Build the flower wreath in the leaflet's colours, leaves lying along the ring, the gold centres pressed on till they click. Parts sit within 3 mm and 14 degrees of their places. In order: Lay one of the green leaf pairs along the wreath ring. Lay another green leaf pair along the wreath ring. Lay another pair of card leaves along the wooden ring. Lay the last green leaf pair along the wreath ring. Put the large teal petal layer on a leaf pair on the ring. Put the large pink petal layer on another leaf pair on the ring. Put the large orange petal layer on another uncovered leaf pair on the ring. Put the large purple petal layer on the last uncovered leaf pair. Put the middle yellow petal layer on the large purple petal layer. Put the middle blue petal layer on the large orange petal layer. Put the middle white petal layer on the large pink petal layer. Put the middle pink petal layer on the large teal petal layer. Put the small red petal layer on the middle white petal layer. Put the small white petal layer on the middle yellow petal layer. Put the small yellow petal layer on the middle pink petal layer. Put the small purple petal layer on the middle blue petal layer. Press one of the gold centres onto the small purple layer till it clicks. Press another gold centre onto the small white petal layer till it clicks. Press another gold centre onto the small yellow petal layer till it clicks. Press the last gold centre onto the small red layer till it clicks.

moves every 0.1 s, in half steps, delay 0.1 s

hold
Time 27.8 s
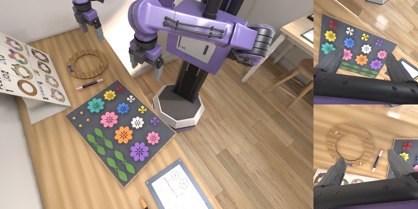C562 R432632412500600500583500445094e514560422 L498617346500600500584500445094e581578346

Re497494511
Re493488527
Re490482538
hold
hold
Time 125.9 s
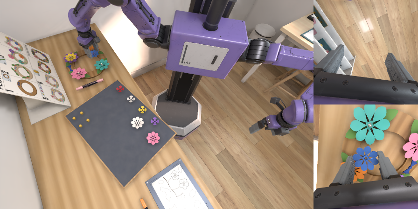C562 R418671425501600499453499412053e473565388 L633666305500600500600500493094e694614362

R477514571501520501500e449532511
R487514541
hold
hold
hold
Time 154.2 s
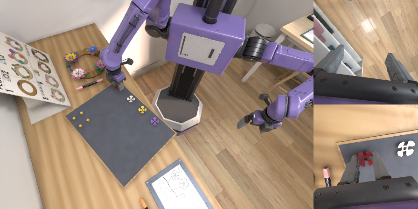C562 R460675369500600500574500433032e511560398 L620666309501600500598499480094e688614357

R378482539500466500500e414500513
R373496542500466500500
R373500542501466501500
R373502542501468501500
R374500541501468501500
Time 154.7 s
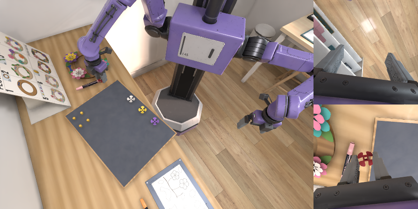C562 R436671377501600499588499452032e493561402 L620666309501600500598500480094e688614357

R377502541500468503500
R383502538500470503500
R402506532500474503500
R428506524500480500500
R458506514
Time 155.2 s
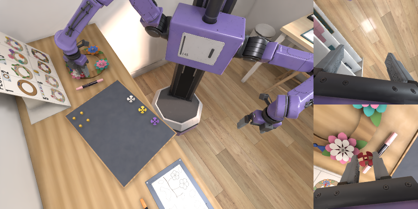C562 R411671385501600500596499473032e475566407 L620665309501600500598500480094e688614357

R480502506
hold
R499500499500500503500
R500500500
hold
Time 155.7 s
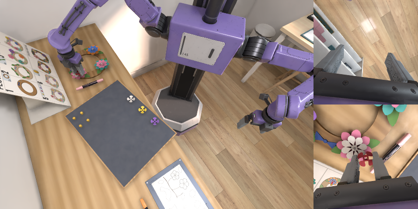C562 R406672386501600500597499477032e470568408 L620666309501600500598499480094e688614357

R500500500
R493502507e499504496
R484504518
R476508530
R472510534
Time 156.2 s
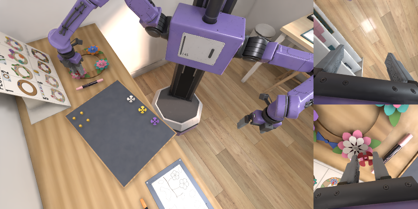C562 R405672387500600500597500478032e470568408 L620666309501600500598499480094e688614357

R476510530
R487508518
R494510508
R499512501
R500516500
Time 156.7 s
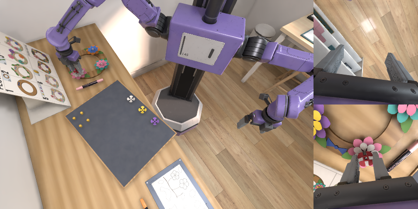C562 R401674392500600500597500477032e467570410 L620665309501600500598499480094e688614357

R500518500
R500516500
R500510500
hold
hold
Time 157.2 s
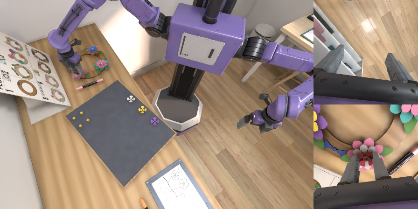C562 R401677392500600500597500477032e465571409 L620666309501600500598499480094e688614357

hold
R500500500500500500512
R503496500
R516480493500504500500
R534466483500508500500
R565464466500514500500
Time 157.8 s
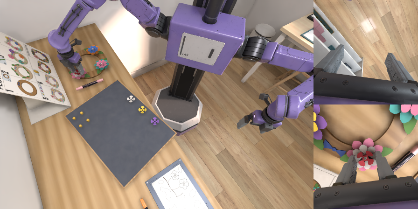C562 R401677392500600500597500477044e466571409 L620666309501600500598499480094e688614357

R595474451500520500500
R613488441501522499500
R622496438501524499500
R623500437500524497500e592476465
R625500438499524499500
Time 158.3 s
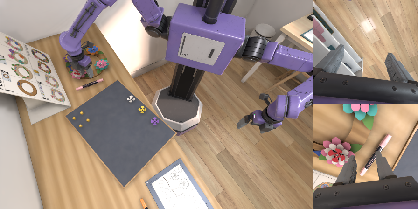C562 R419672383500600500593500464044e481564404 L620666309501600500598499480094e688614357

R625500438499524499500
R625500438500524500500
R623500437500524500500
R623500437500524497500
R625502435500524497500
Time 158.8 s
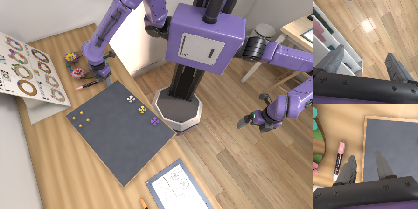C562 R445672370499600500586501449044e501561399 L620666309501600500598499480094e688614357

R623502437500524497500e572500502
R620510439499524499500e548496509
R612518442499522499500e521494513
R588528455499518499500e496496504
R559534469499514499500e482502496
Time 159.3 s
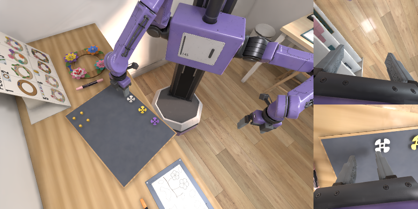C562 R470673357499600500576501435044e515561399 L620666309501600500598499480094e688614357

R531526483
R514516492
hold
hold
hold
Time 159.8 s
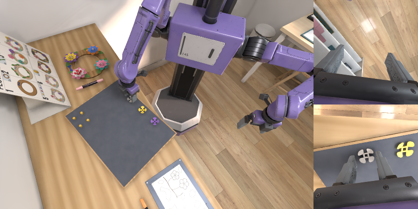C562 R478678353500600500572500430044e513561398 L620666309501600500598499480094e688614357

R500512500
R501524499500500500497
R501524499500500500496
R500516497500500500497
hold
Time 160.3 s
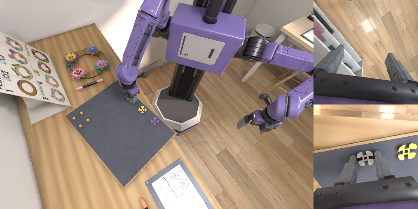C562 R478681353500600500572500430038e512562396 L620666309501600500598499480094e688614357

R500502500500500500497
hold
R500500500500500500497
hold
hold
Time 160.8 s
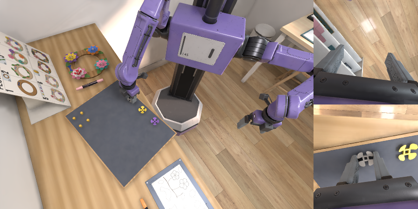C562 R478681353500600500572500430034e511562395 L620666309501600500598499480094e688614357

hold
R499500501500500500497
R499500501500500500496
R499500501500500500508
R500500500
hold
R500494500
R496474504500504500500
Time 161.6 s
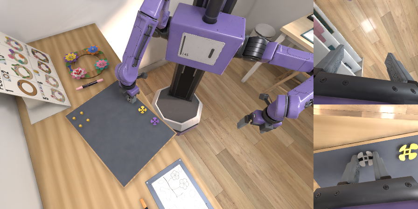C562 R478681353500600500572500430032e511562395 L620666309501600500598499480094e688614357

R487450510500510500500
R460442531500518500500
R431448552500526500500
R405468569500530500500
R395484576500532500500
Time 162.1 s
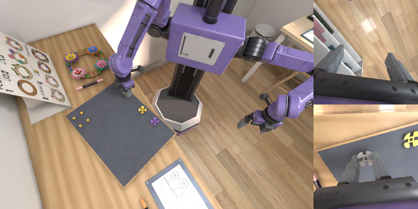C562 R471672358500600500564500423032e512559402 L620666309500600500598500480094e688614357

R391496580500532500500
R391500580501534501500
R390500582501534501500
R390500582501534501500
R388500583501532501500
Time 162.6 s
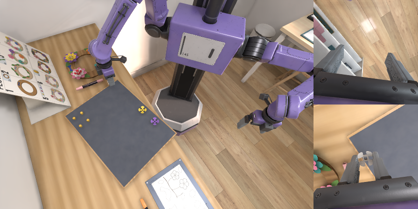C562 R448671374501600499544499410032e501558405 L620666309500600500598500480094e688614357

R390502582501532501500e436514501
R388502580501534501500
R388500580501534501500
R387500582501534501500
R387500582501534501500
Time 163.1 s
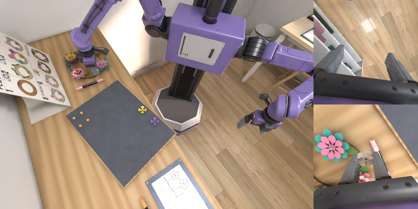C562 R425671391501600499521499402032e488560407 L620666309500600500598500480094e688614357

R388502583501534501500
R390502582501534501500
R390500582501532501500
R388500580501532501500
R391502580500532503500
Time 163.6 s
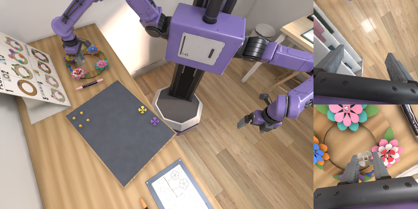C562 R402671407501600500498500400032e472566411 L620666309500600500598500480094e688614357

R397506575500530503500
R416510561500526503500
R439514544501520501500
R466510525
R483506511
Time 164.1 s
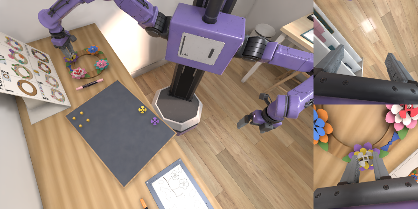C562 R385673420501600500479500402032e458575416 L620665309501600500598499480094e688614357

hold
hold
hold
R496504501
R492508503500502500500
R492514503
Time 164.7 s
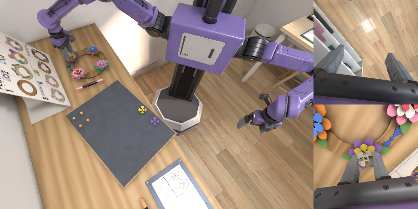C562 R383673421500600500478500403032e456577417 L620666309501600500598499480094e688614357

R494516503
R499520501
R500518500
R500514500
R500508500
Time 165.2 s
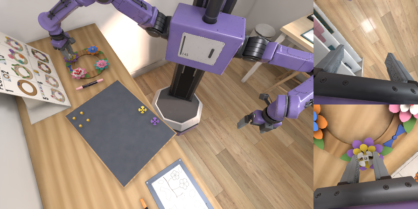C562 R382677422500600500477500403032e454579417 L620666309501600500598499480094e688614357

hold
hold
hold
R500498500500500500512
R503494497
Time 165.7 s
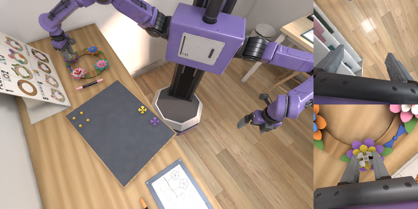C562 R382678422500600500477500403033e454580417 L620666309501600500598499480094e688614357

R514478489500494500500
R534464475500488500500
R564464453500482500500
R591474432500476500500
R608488418500472500500
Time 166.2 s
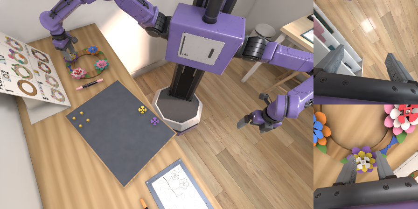C562 R388673417500600500483500401044e459575415 L620665309501600500598499480094e688614357

R615494411500470500500e582452461
R616498412500470500500e583458462
R616500412500470497500
R617500411500470497500
R617500411500470497500
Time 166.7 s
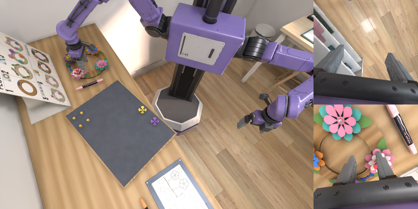C562 R412672399499600500505500400044e476565408 L620666309501600500598499480094e688614357

R617500411499470499500
R617500411499470499500
R617500411499470499500
R616500410499470499500
R616500410499470499500
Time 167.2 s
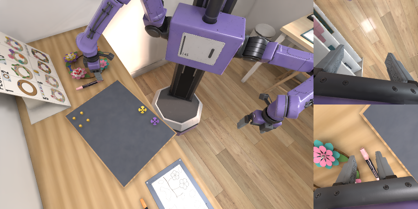C562 R436672381499600500526500403044e492560404 L620666309501600500598499480094e688614357

R616500410499470499500
R617500411500468497500
R619500410500468497500e566504485
R619500410500470497500e564508485
R617500408499470499500e557508486
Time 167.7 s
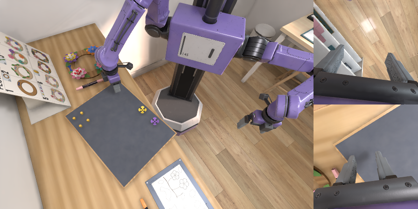C562 R460672363500600500547500411044e507559401 L620666309501600500598499480094e688614357

R617502408499470499500e531504494
R617502408499470499500e507502496
R615508411499470499500e490504490
R606516417499472499500e479508482
R584526434499476499500e473514473
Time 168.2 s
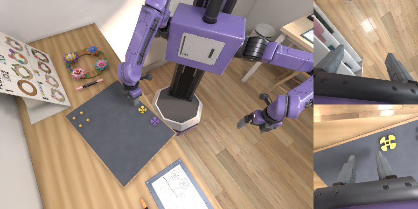C562 R484673345499600501564501423044e514560399 L620665309501600500598499480094e688614357

R558534453497482497500
R531526475
hold
R504504496499498499500
hold
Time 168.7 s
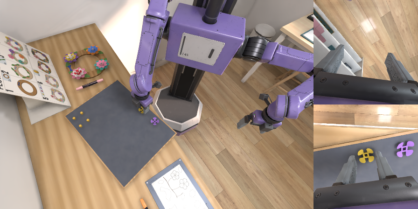C562 R494678337500600500571500430044e511563394 L620666309501600500598499480094e688614357

hold
hold
R500512500
R500522500500500500497
R500524500
R499516499
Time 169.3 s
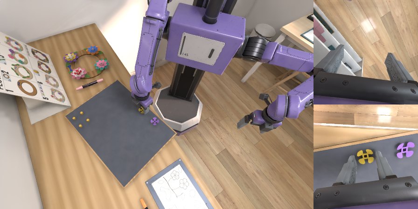C562 R494679337500600500572500430044e510564393 L620666309501600500598499480094e688614357

R500508500500500500497
hold
R500500500500500500497
hold
R500500500500500500497
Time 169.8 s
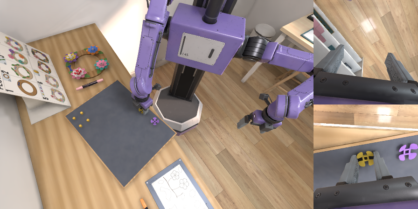C562 R494681337500600500572500430035e510565392 L620666309501600500598499480094e688614357

hold
hold
hold
R496474504500504500497
R487448513500512500496
R465438541500522500508
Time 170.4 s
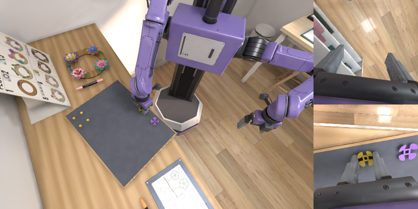C562 R494681337500600500572500430033e510564392 L620666309501600500598499480094e688614357

R442446569500532500500
R424468593500538500508
R415484602500540500500
R412496605503540500500
R411500606503540500500
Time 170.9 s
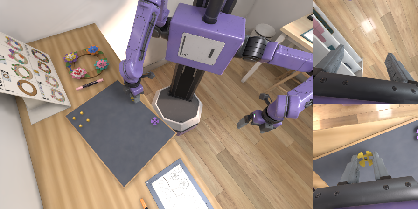C562 R482671350500600499555499416032e509558405 L620666309501600500598499480094e688614357

R411500606501540501500
R409500607501540501500e494492523
R409500607501542501500e499496513
R409502607501542501500e494500503
R409502607501542501500e492504492
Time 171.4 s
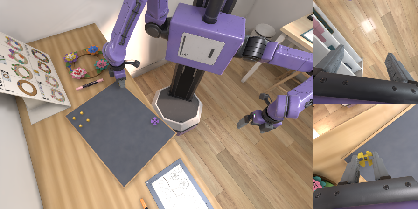C562 R464671372501600499529499404032e505555412 L620665309501600500598500480094e688614357

R409502607501540501500e490508473
R409500607501540501500e487514456
R408500606501540501500e477520446
R411500603503540503500e465524445
R415504599503538503500e449522460
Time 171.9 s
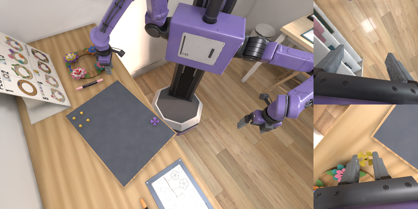C562 R445671394501600499499499400032e502557408 L620665309501600500598500480094e688614357

R429508582503532503500e445518479
R446514562501524501500e449514494
R469512537501514501500
hold
hold
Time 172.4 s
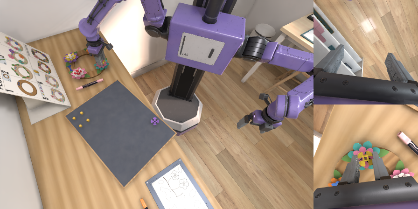C562 R432673409500600499478499402032e492560404 L620666309501600500598499480094e688614357

hold
hold
hold
R494504503
R490508504
R490514504
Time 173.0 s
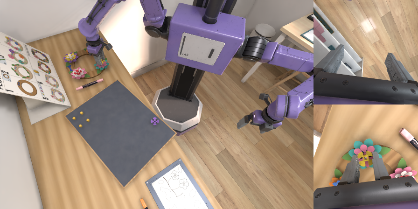C562 R431673410500600500477500403032e491560404 L620666309501600500598499480094e688614357

R493516501
R497518500
R500518500
R500514500
hold
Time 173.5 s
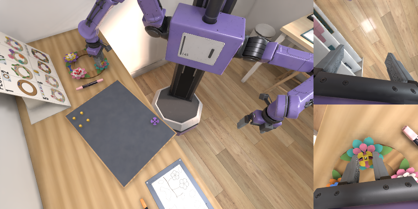C562 R429676411500600500477500403032e488561404 L620666309501600500598499480094e688614357

hold
hold
hold
hold
R500498500500500500513
